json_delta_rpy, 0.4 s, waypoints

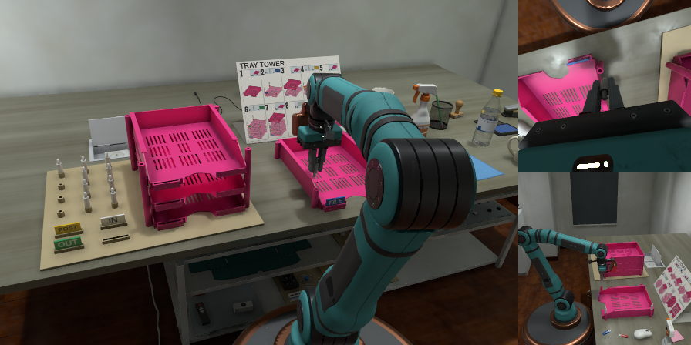R 339 -118 137, 0 1 -100, 14 99 1, 14. Camera -483 514 734, 75 -41 -52, -46 -89 4

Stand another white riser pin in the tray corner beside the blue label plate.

{"arm": {"position": {"x": -5.1, "y": -9.8, "z": -24.3}, "rotation": {"roll": -0.6, "pitch": 0.0, "yaw": 0.1}, "grip": 0.00}}
